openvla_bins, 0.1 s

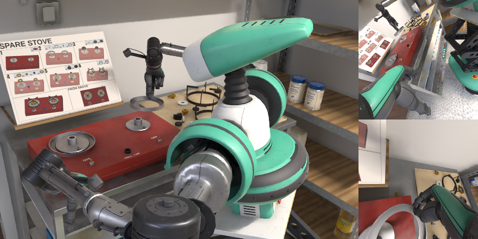R -121 -99 1505, -5 98 18, 1 -18 98, 0, tips 15 41 123, 23 52 125, 6 52 125, -10 42 56, -22 41 51. L -245 227 894, -6 89 45, -20 43 -88, 90, tips 15 6 125, 21 -99 126, 4 -99 125, -12 -100 122, -28 -99 104. Base. Camera 729, 5 -89 -44

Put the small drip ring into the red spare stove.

120 134 119 129 123 124 0 128 128 128 128 128 128 128 128 128 128 128 128 128 128 128 128 128 128 128 128 128 239 128 128 128 128 128 128 128 128 128 128 128 128 128 128 128 128 128 128
